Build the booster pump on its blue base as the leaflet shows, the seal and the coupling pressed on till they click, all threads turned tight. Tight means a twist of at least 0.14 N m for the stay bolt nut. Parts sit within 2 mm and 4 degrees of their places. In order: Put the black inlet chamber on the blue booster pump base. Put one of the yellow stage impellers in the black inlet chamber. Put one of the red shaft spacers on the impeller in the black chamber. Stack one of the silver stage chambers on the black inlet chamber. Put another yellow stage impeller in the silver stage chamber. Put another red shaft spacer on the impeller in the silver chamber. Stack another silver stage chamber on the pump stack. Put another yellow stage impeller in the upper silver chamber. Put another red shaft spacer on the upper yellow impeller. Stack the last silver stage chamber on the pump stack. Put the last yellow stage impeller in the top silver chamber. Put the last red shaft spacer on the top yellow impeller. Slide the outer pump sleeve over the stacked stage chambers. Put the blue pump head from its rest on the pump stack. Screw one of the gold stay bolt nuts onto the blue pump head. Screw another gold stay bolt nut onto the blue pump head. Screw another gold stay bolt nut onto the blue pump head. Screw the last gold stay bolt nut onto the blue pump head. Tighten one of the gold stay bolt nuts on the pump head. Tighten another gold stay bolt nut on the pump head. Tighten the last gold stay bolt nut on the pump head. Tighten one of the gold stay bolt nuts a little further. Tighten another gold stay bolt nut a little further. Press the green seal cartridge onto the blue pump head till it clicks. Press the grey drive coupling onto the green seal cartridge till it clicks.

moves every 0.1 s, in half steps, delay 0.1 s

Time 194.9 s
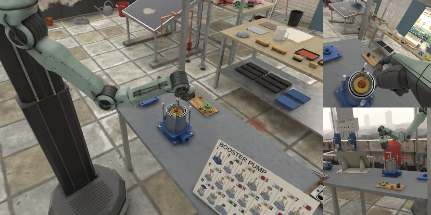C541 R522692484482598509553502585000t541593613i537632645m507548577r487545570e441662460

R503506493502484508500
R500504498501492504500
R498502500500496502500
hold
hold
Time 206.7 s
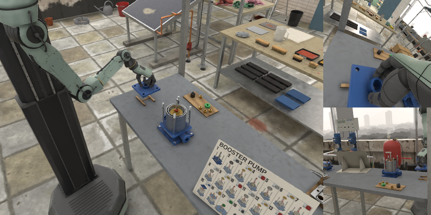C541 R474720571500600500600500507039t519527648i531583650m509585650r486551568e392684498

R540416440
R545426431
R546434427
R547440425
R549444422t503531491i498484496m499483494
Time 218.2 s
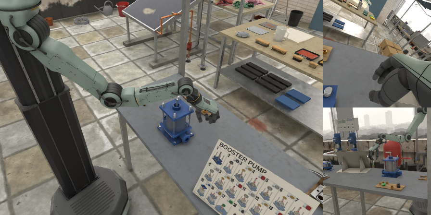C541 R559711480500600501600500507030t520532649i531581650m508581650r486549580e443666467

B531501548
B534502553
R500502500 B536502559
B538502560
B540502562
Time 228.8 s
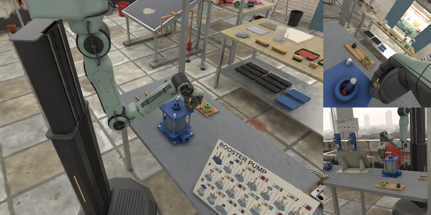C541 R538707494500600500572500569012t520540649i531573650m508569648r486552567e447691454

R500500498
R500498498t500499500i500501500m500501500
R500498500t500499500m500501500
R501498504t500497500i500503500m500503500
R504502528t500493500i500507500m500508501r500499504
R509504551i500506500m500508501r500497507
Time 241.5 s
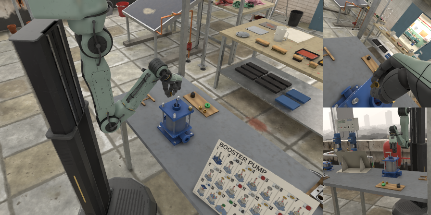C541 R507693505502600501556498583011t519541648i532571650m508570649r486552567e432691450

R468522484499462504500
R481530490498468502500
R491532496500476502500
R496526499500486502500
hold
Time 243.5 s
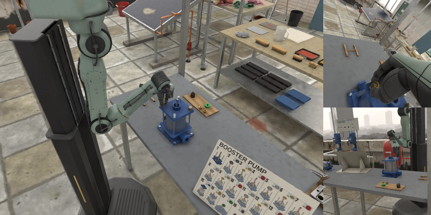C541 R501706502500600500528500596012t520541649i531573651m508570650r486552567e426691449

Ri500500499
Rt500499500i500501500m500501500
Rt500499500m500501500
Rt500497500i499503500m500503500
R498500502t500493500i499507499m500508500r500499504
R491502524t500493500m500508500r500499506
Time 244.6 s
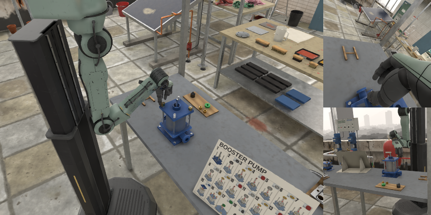C541 R502707513500600499528501596029t524533649i531581650m508581650r487549578e432691450

R532502469t494500499
R510500451r500500501
R482500455t498496500
R462500473t500495501
R460500502t502497501
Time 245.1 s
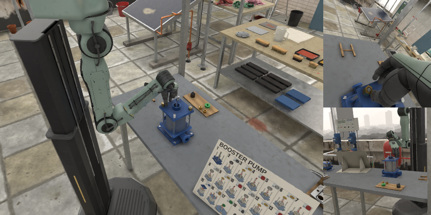C541 R504707505500600500528500596029t515533648i531581650m508581650r487548580e428691449

R468500531t504499501
R493502544t506502501
R518500545t505507500
R538500527t501509499
R547500500t497509498
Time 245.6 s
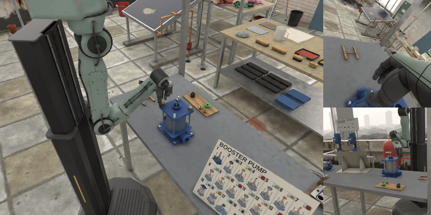C541 R501707513500600499528501596034t525528650i531581650m508581650r487548580e432691449

R535500472t493503499
R512500452t493499500
R482500455t495495501
R459500472t498493501
R457502501t502493501
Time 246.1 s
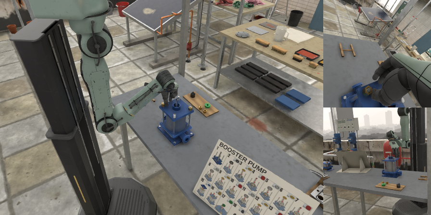C541 R505707505500600500528500596026t515536648i531581650m508581650r487548580e428691449

R467502529t505496501
R491500545t507500501
R518500547t506505500
R538500527t502509499
R547500500t497509499
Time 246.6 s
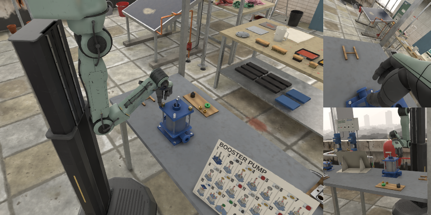C541 R502707513500600499528501596032t527530649i531581650m508581650r487548580e431691449

R535500472t493505499
R512500452t493499500
R484502454t495496500
R461502471t498493501
R458500503t500493501
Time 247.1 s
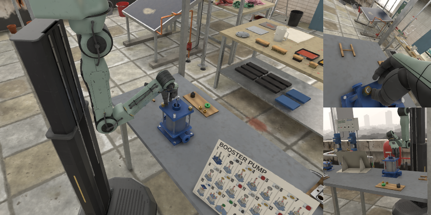C541 R505707505500600500528500596026t515536647i531581650m508581650r487548580e428691449

R465500530t504495501
R491502545t506500501
R518500547t506506500
R538500527t502509499
R547500500t497510498
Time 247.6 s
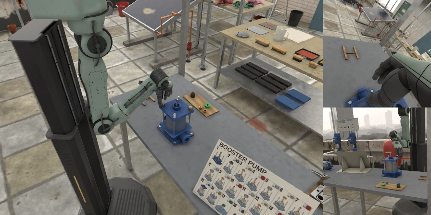C541 R501707513500600499528501596036t525526650i531581650m508581650r487548580e431691449

R535500472t493505499
R513500454t493500500
R485500458t495496501
R462500477t498493501
R457502507t501493502
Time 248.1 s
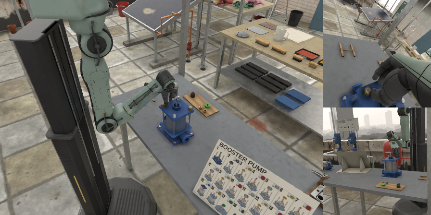C541 R505707506500600500528500596025t515537647i531581650m508581650r487548580e429691449

R462502535t506495502
R486500550t510502501
R517500554t510510499
R544500532t504513498
R553500499t500508498
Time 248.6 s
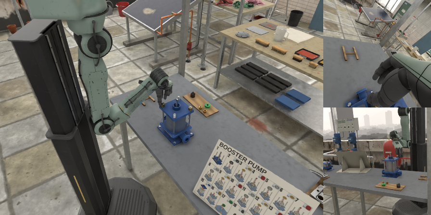C541 R501707515500600499528501596033t522529649i531581650m508581650r487548580e433691450

R534500468t498502500
R508498449t497499500
R478498456
R456500477
R455500508t502498501
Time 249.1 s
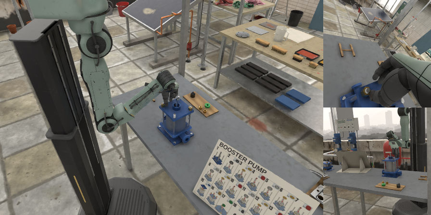C541 R505707506500600500528500596029t516533648i531581650m508581650r487548580e429691449

R462500535
R486500550t508506500
R515500552t508512499
R542500532t503515498
R551500501t499508498
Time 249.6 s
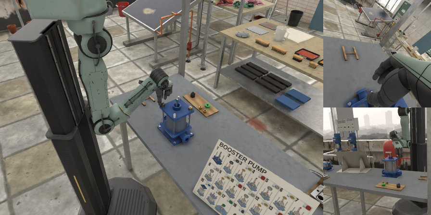C541 R503707515500600499528501596030t523532649i531581650m508581650r487548580e433691450

R535500470t497501500
R508500451t497498500
R478498456t498497501
R456498475t499498500
R453500508t502498500
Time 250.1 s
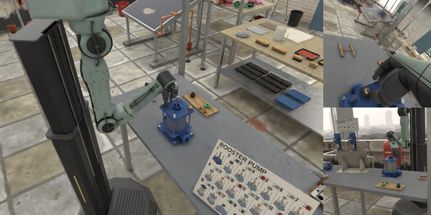C541 R505707506500600500528500596029t516533648i531581650m508581650r487548580e429691449

R460502535
R486500550t508506500
R516500554t509513499
R542500532t502513499
R551500501t499505499
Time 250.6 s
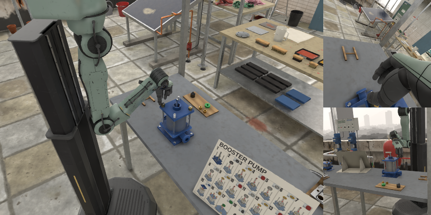C541 R501707514500600499528501596031t522531649i531581650m508581650r487548580e433691450

R535498470t498500500
R508498449t497498500
R476498456
R456500477
R455502508
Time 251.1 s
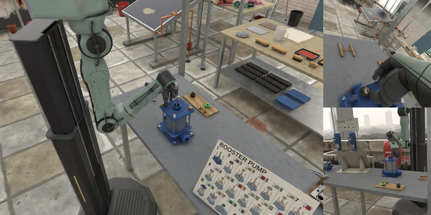C541 R505707506500600500528500596030t515532648i531581650m508581650r487548580e429691449

R460502533t508499501
R482500549t511505500
R512498555t512513500
R540500534t504515498
R551502501t499507499
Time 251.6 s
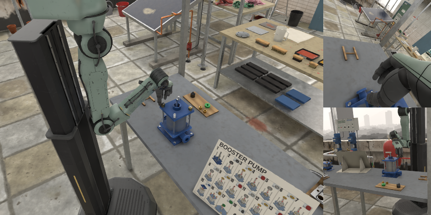C541 R501707514500600499528501596032t523530649i531581650m508581650r487548580e433691450

R537500470t497501500
R508498449t496498500
R474498444t497497500
R451498453
R462500473
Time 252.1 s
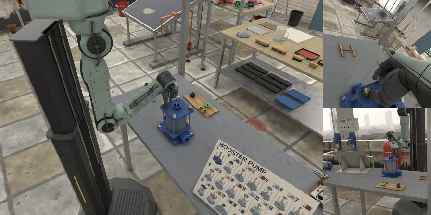C541 R504707504500600500528500596030t518532648i531581650m508581650r487548580e427691449

hold
hold
hold
R500468500500510500500
R498438500500522500500
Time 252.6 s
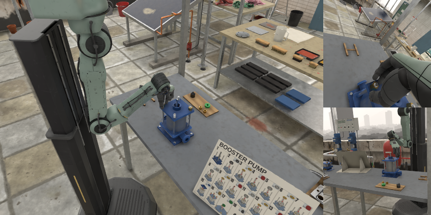C541 R501707502500600500529500596031t519531648i531581650m508581650r487548580e426691448

R505442503500532500500
R516458509500536500500
R530472518500538500500
R544482525500538500500
R560496532500538500500
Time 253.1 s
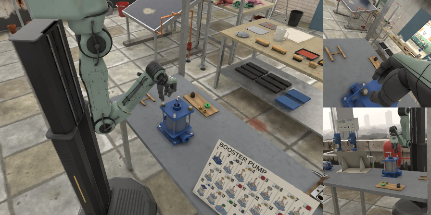C541 R506694505500600500558500581031t519531648i531581650m508581650r487548580e433691450

R572506540500536500500
R584518548500534500500
R590526550500534498500
R593530552500532498500
R590534550500530498500
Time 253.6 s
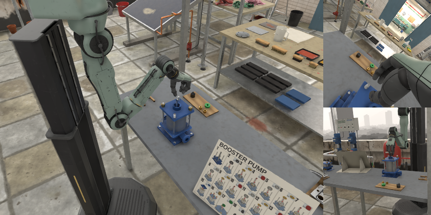C541 R528698517499600500582501557031t519531648i531581650m508581650r487548580e449690460

R590538550500532498500
R588542551502534498500
R586546547501536496500
R581552544499536496500
R572556540500536498500
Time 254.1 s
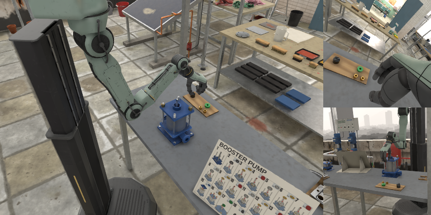C541 R552709531499600499596501527031t519531648i531581650m508581650r487548580e464686472

R563560536502536498500
R553564528502538498500
R543568521500538498500
R532572516500538498500
R523572512500536498500
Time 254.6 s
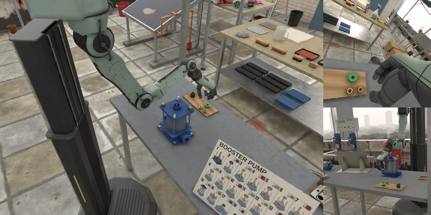C541 R568726539499600500600501491031t519531648i531581650m508581650r487548580e473679483

R511562506500530498500
R502548502500522498500
R500526498500512500500
R500508498500504500500
hold
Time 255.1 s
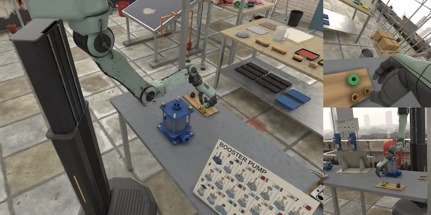C541 R570739541500600500595500470031t519531648i531581650m508581650r487548580e477676488

hold
R500528498
R498556498502500500500
R498560498
R500550498
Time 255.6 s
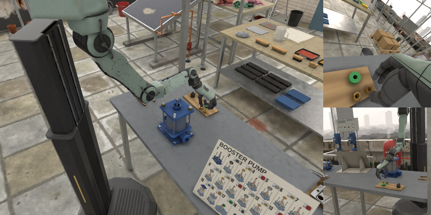C541 R570747540500600500595500470031t519531648i531581650m508581650r487548580e477676488

R500536500
R500524500
R500512500
hold
hold
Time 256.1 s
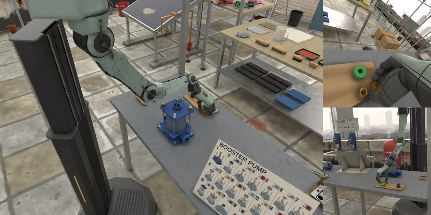C541 R570754540500600500595500470031t519531648i530581650m508581650r487548580e478675489

Rt501501500i500498500m500498500
Rt500505500i500495500m500495500
Rt500508500i500491500m500492500
Rt500511500i500489500m500490500
Rt500509500i500494500m500495500
Rt500501500i500495500m500495500
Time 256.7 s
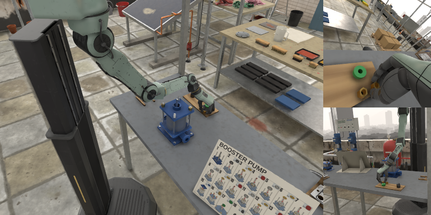C541 R570754540500600500595500470013t519539649i531572651m508571650r487548580e478675489

Rt501502499i499498499m500499499r500500499
Rt501506497i499496498m500497498r500500497
Rt502511497i499495498m500497498r500500496
Rt501510497
Rt501510497i499494498m500496498r500500497
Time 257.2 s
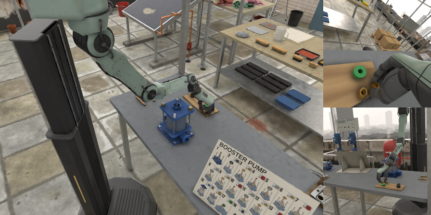C541 R570754540500600500595500470012t519540648i531571650m508570649r487548576e478675489

Rr500500497
R500500500r500500497
R500494500r500501497
R500468500r500501497
R498438498500498500500
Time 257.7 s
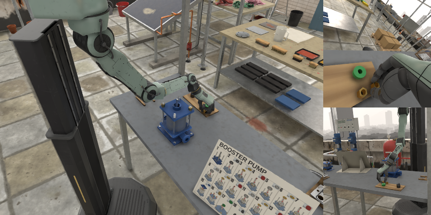C541 R570749540500600501596500470011t519540648i531571650m508570649r487549571e477676488

R493416495500492500500m500497499r500501497
R488408492500488500500
R479408488500488500500
R468412484498486500500t501509498r500501498
R457416479498486502500
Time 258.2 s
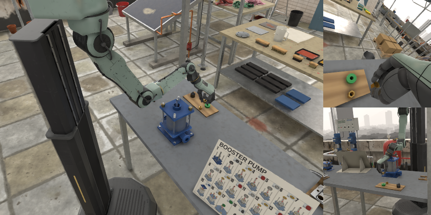C541 R565726538501600501598499480012t519540648i531571650m508570649r486551568e471681482

R443422471498486502500
R432430467500486500500
R422438461500486500500
R418446458498486502500
R413454457498488502500
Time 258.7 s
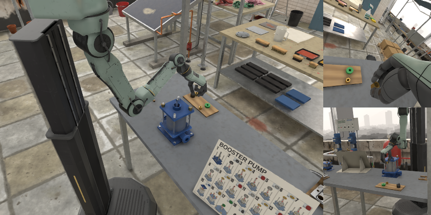C541 R546708528501600501600499493012t519540648i531571650m508570649r486551567e458687472

R411458456498490502500
R409460456498490502500
R420472462498488502500
R445496473498486502500
R470508484498488502500
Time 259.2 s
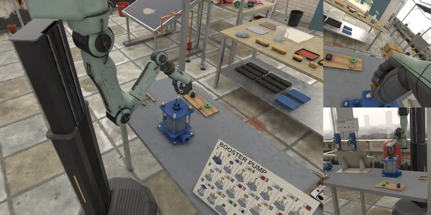C541 R524699518501600501600499505012t519540648i531571650m508570649r486551567e445691460

R489508494
hold
hold
hold
R500506500
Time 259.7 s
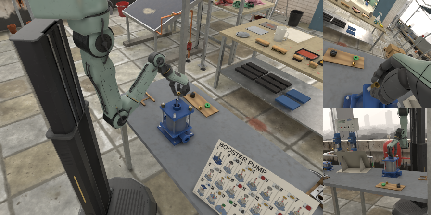C541 R523700517500600500600500507012t519540648i531571650m508570649r486551567e443691459

R502514502498502502500
R502516502
R500512502500500500500
R498508500
hold
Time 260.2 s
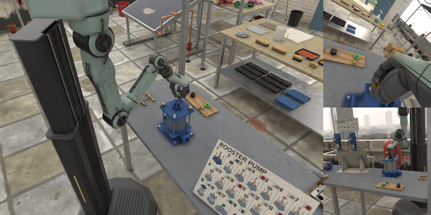C541 R523704517499600500600501506012t519540648i531571650m508570649r486551567e443691458

hold
hold
R500510500
R500520500t501507498i499495498m500497499
Rt500502500i500498500m500499500
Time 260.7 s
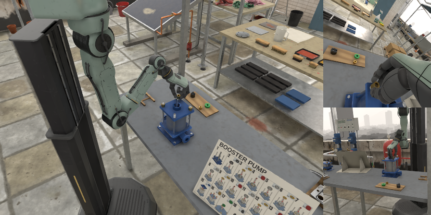C541 R523707517499600500600501507012t519540648i531572650m508571650r486551567e442691457

R500500500t500499500i500501500m500501500
hold
Rt500499500i500501500m500501500
Ri500501500m500501500
Rt500497500i500503500m500503500
R503500503t500494500i499508500m500509500r500499504
R520502518t500494500m500510500r500498507
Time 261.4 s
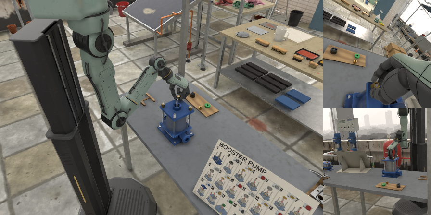C541 R523706518499600500600501506021t519536649i531576650m508575650r486551568e442691457

R541504528i500504500m500506500r500497508
R551504518t501499500r500499507
R553502497m500499500r500500505
R535500472t498506499r500500504
R511500455t496505499
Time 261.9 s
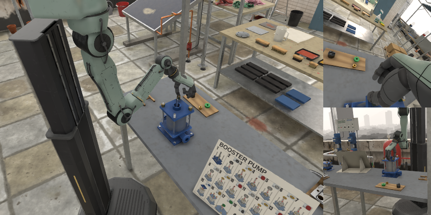C541 R534707520499600500600501506030t523532649i531581650m508581650r487549578e448690462

R479500457t495502499
R456500475t495498500
R452502504t498495501
R465502528t500495501
R492502540t503496501
